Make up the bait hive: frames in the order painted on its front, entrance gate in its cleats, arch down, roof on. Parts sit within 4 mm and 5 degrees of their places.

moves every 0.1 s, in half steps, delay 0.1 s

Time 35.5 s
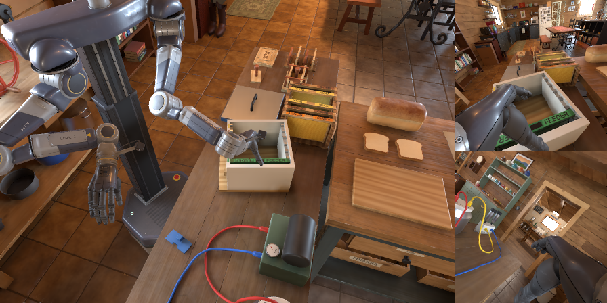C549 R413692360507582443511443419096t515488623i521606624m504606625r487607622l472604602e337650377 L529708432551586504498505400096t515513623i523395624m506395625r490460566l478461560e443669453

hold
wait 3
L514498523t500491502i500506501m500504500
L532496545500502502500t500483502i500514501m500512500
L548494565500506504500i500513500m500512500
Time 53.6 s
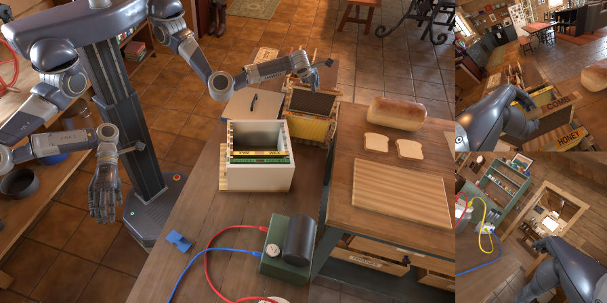C549 R413692360507582443511443419096t515488623i521606624m504606625r487607622l472604602e337650377 L593690508534594493472503404015t515468624i524438625m506438625r490459557l479460553e492660468

L438430448500494500500
L416462428500490500500r500498499l500499499
L407486419500488500500e422514455
L405496415500488500500e415516460
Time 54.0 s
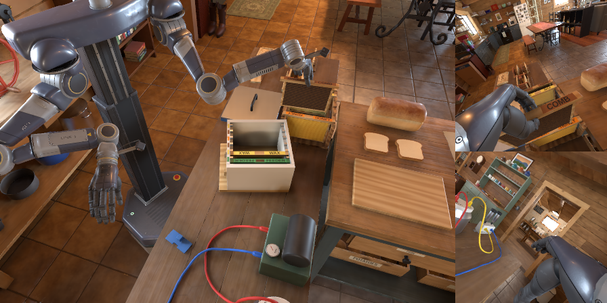C549 R413692360507582443511443419096t515488623i521606624m504606625r487607622l472604602e337650377 L579677495534594495478503403015t515468624i524438625m506438625r490457556l478459551e484655459

L405502417500490500500e417518468
L405502419500490502500e420514475
L405502419500488502500e423512481
L405502417500488502500e427510487
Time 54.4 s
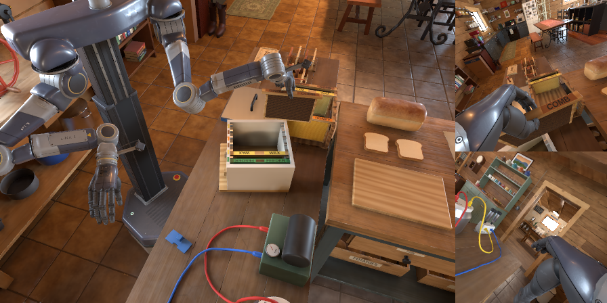C549 R413692360507582443511443419096t515488623i521606624m504606625r487607622l472604602e337650377 L558677477535594498486503401015t515468624i524438625m506438625r490457556l478458551e465659451

L405502417500488500500e431504490
L409502419500488500500e436500492
L414506426500490502500e446498495
L433514442500492502500e460500498
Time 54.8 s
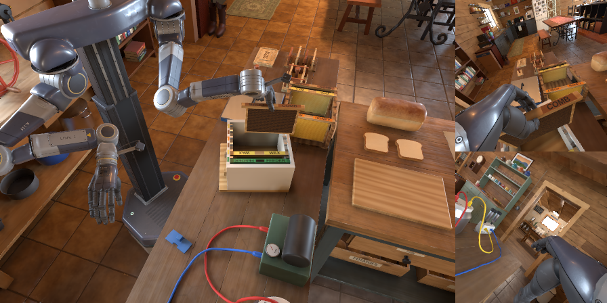C549 R413692360507582443511443419096t515488623i521606624m504606625r487607622l472604602e337650377 L538677458535594501494503400015t515468624i524438625m506438625r490457556l478458551e449660449

L457528462e474508504
L478528482500496500500e486508505
hold
L498502502
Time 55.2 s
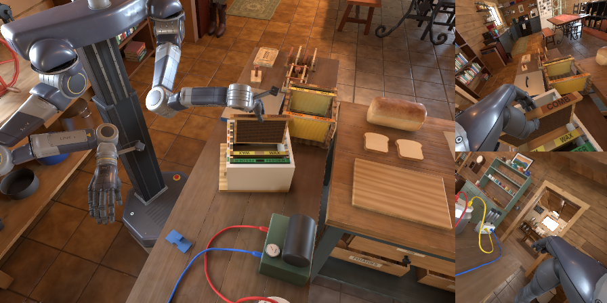C549 R413692360507582443511443419096t515488623i521606624m504606625r487607622l472604602e337650377 L529682450535594502498503400015t515468624i524438625m506438625r490457556l478458551e442662449

hold
hold
L500516502
L502534502
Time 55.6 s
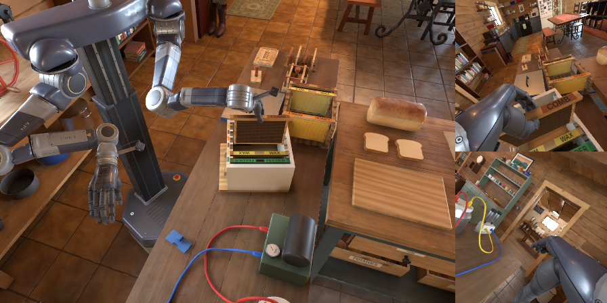C549 R413692360507582443511443419096t515488623i521606624m504606625r487607622l472604602e337650377 L529683450535594502498503400015t515468624i524438625m506438625r490457556l478458551e442662450

L502552502
L500564504
L498576504e493528515
L498584502e494528518
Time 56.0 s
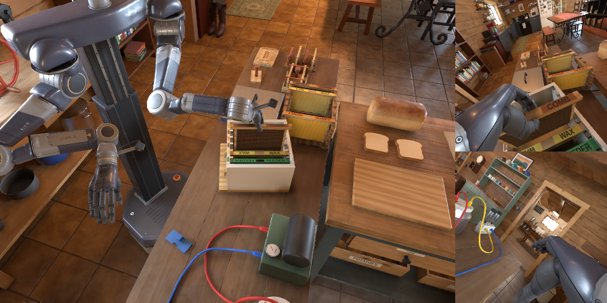C549 R413692360507582443511443419096t515488623i521606624m504606625r487607622l472604602e337650377 L529698450535594502498503400015t515468624i524438625m506438625r490457556l478458551e441668453

L500586502e500528518
L500580504e502526518
L500568504e505522514
L500556504e505516512
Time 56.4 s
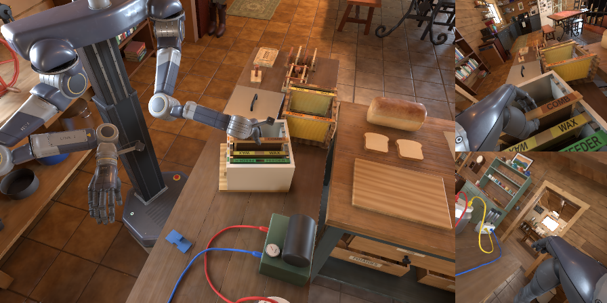C549 R413692360507582443511443419096t515488623i521606624m504606625r487607622l472604602e337650377 L529714450535594502498503400015t515468624i524438625m506438625r490457556l478458551e441673456

L500540502e505510509
L498526502e504506504
L498512504e502502502
hold
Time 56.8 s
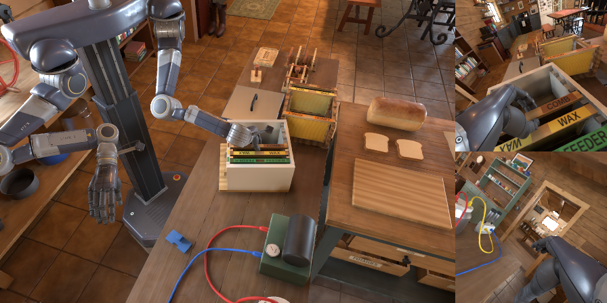C549 R413692360507582443511443419096t515488623i521606624m504606625r487607622l472604602e337650377 L529722450535594502498503400015t515468624i524438625m506438625r490457556l478458551e442676459

hold
hold
L500500502t501493498i499504499m500504499
Lt501500500i500501500m500501500
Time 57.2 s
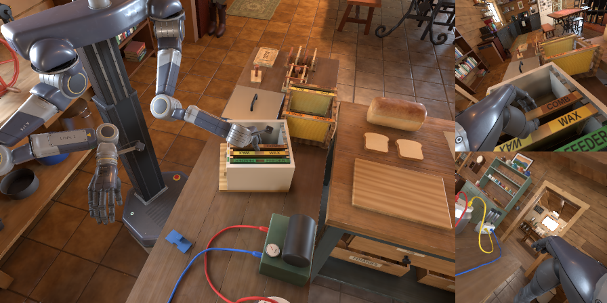C549 R413692360507582443511443419096t515488623i521606624m504606625r487607622l472604602e337650377 L529722450535594502498503400015t515468624i524438625m506438625r490457556l478458551e442676459

Lt500501500i500498500m500499500
Lt500502500i500497500m500497500
L500492502t500503500i500496500m500496500
L500486502t500505500i500495500m500495500r500501502l500501501
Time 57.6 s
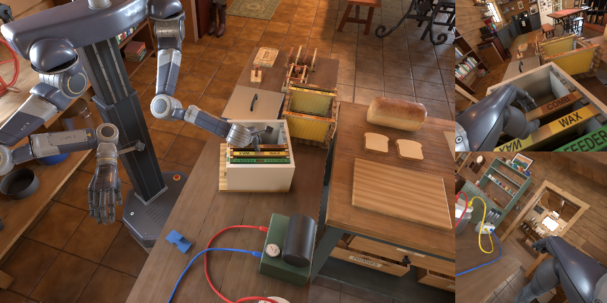C549 R413692360507582443511443419096t515488623i521606624m504606625r487607622l472604602e337650377 L529722450535594502498503400020t515470624i523435626m506436626r490457556l478458551e442676459

L500472504i500497500r500504504l501503503
L502454504500502500500t500502500r500501505l500501504
L509432511r500501503l501501503
L522422520500502500500r500499505l500499504e512476481
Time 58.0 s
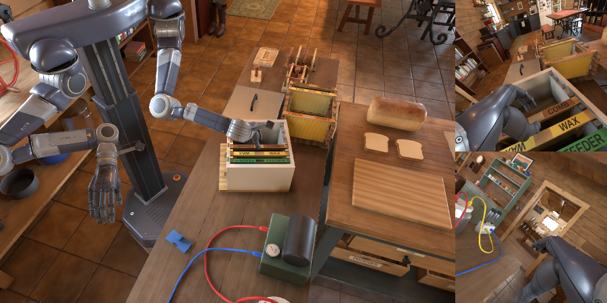C549 R413692360507582443511443419096t515488623i521606624m504606625r487607622l472604602e337650377 L529714450535594502497503400028t515475624i524432626m506432626r490459560l478460554e441675458

L552442543500506500500l501501504e530482485
L580470565500510500500l501501504e549494496
L594490575500512500500r500500502e560500503
L595498577500512500500l500500501e564500508
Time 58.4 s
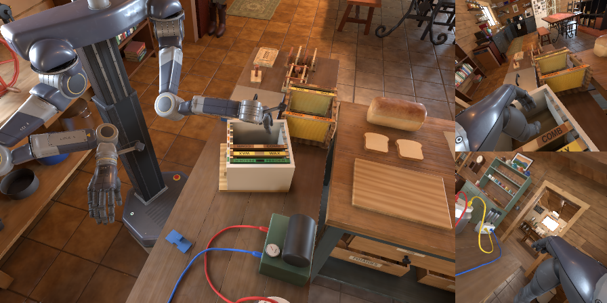C549 R413692360507582443511443419096t515488623i521606624m504606625r487607622l472604602e337650377 L543704461534594500492503400028t515475624i524432626m506431626r490459564l479461559e447672455

L593500577500512500500r500501501e567498510
L592500575500512498500r500501501e571494512
L594500573498512498500
L594500575498510498500
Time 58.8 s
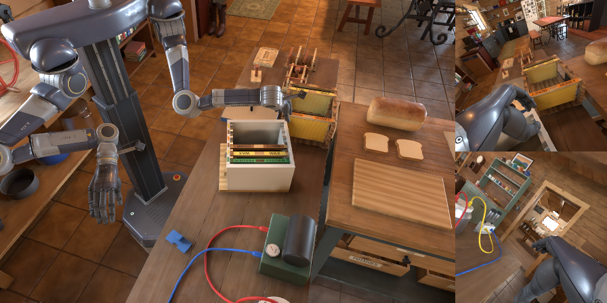C549 R413692360507582443511443419096t515488623i521606624m504606625r487607622l472604602e337650377 L567704479534594496482503402028t515475624i524432626m506431626r490460566l479461559e466670458

L594508575500510500500
L592518571500512500500
L577538559500510498500e563494536
L556556545498508498500
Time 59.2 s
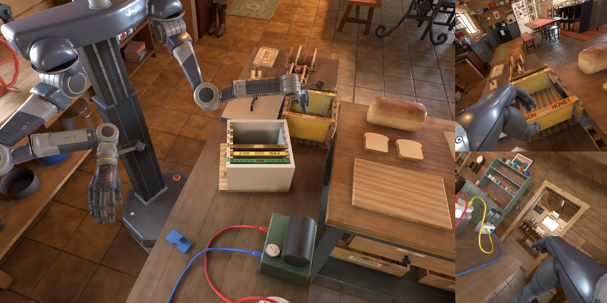C549 R413692360507582443511443419096t515488623i521606624m504606625r487607622l472604602e337650377 L584706492533594495475503403028t515475624i524432626m506431626r490460566l479461559e480668464

L530558525
L509548509
L500528502
hold
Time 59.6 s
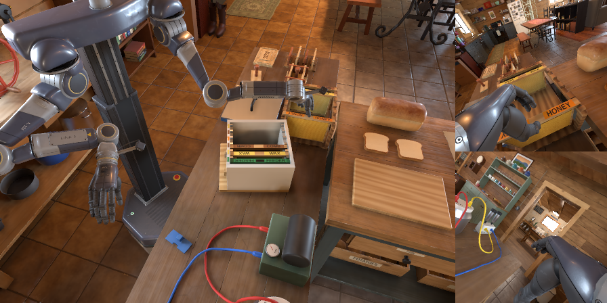C549 R413692360507582443511443419096t515488623i521606624m504606625r487607622l472604602e337650377 L590718497533594493472502404028t515474624i524432626m506431626r490460566l479461559e487670470

L498502500
hold
L498502502t500502500i500498500m500498500
L498516502
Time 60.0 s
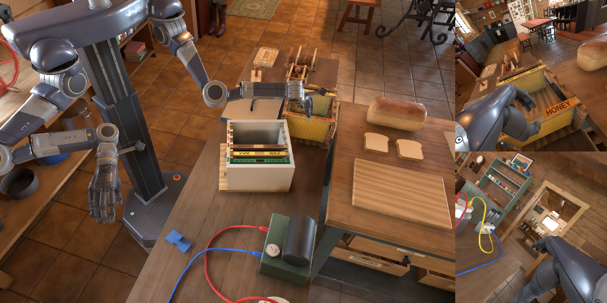C549 R413692360507582443511443419096t515488623i521606624m504606625r487607622l472604602e337650377 L590719497533594493473502404028t515475624i524432626m506431626r490460566l479461559e487671471

L498530500t500502500
L500534502
L500528502
L498514502
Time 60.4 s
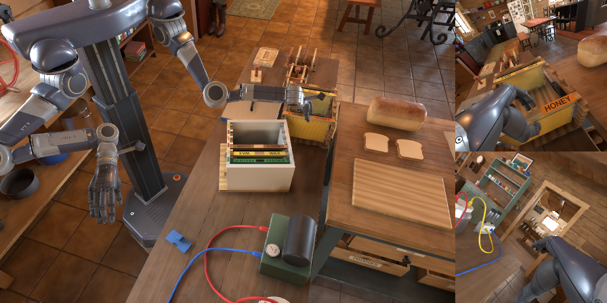C549 R413692360507582443511443419096t515488623i521606624m504606625r487607622l472604602e337650377 L591725497533594493473502404032t515477624i524430626m506430626r490460566l479461559e487673473

hold
hold
L498500502
Lt500496500i500505500m500505500
Lt500495500i500506500m500506500
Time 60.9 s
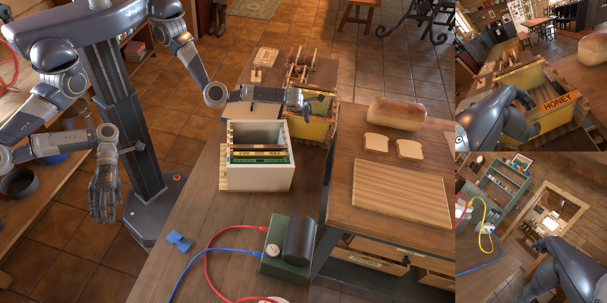C549 R413692360507582443511443419096t515488623i521606624m504606625r487607622l472604602e337650377 L590726497533594493473502404030t515476624i524431626m506430626r490460566l479461559e487673473

Li500506499
Lt500496500i500506499m500506499
Lt500496500i500505500m500506500
Lt500496500
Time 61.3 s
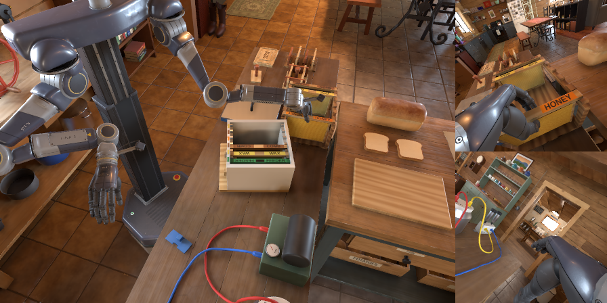C549 R413692360507582443511443419096t515488623i521606624m504606625r487607622l472604602e337650377 L590726497533594493473502404019t515471624i524437625m506437626r490460566l479461559e487673473

Lt500495499i500501500m500502499
Lt501484495i499505497m500506496r500500497l500499498
Lt503474490i498510496m500511494l501500497
Lt503473489i498512495m499513493r500500497l501499497
L498494502t503473490i498514496m499515494r500500497l501499498
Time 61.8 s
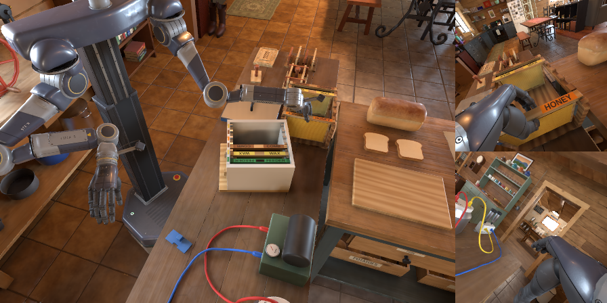C549 R413692360507582443511443419096t515488623i521606624m504606625r487607622l472604602e337650377 L590726497533594493472502404016t515469624i524438625m506438625r490460564l479461558e487673473

L498478502t502475490i498514495r500500497l501500498
L500458502r500500497l500500498
L500426502502500498500t503474490r500500497l500500498e502474478
L496398502e503464472
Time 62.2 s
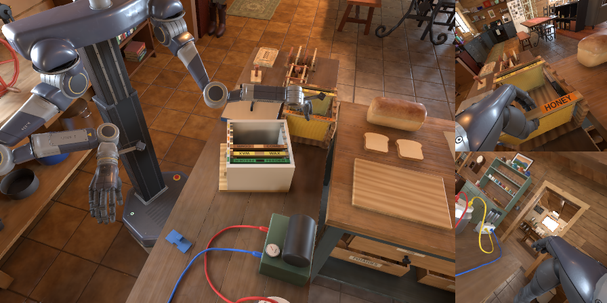C549 R413692360507582443511443419096t515488623i521606624m504606625r487607622l472604602e337650377 L591723497533594493472502404015t515469624i523439625m506438626r490460561l479460555e487672472

L496378500m499514493r500499497l500499498e506456472
L496372502e512450475
L490372499e510448475
L481380492500498500500i498512495r499499499l500499498e504450474
